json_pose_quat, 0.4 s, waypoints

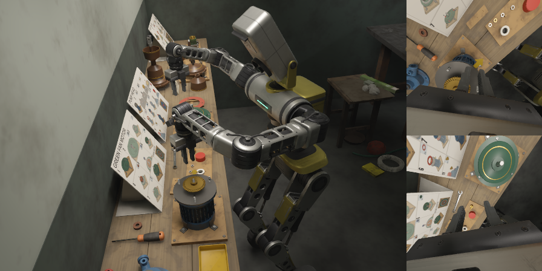R 297 -455 289, 0 1 -100, -96 -28 -1, 44. L 437 -1 240, 0 0 -100, -99 -14 0, 19. Base. Camera 745 992 1064, -29 -77 -57, -91 40 -8
{"right": {"position": [0.297, -0.455, 0.289], "rotation": [0.003, -0.802, 0.598, 0.000], "gripper": 0.044}, "left": {"position": [0.437, -0.001, 0.240], "rotation": [0.000, -0.756, 0.655, 0.001], "gripper": 0.019}, "base": [0.000, 0.000, 0.000]}

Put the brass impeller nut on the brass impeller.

{"right": {"position": [0.214, -0.568, 0.234], "rotation": [0.003, -0.674, 0.739, 0.000]}, "left": {"position": [0.413, -0.112, 0.162], "rotation": [0.001, -0.712, 0.702, -0.001]}}
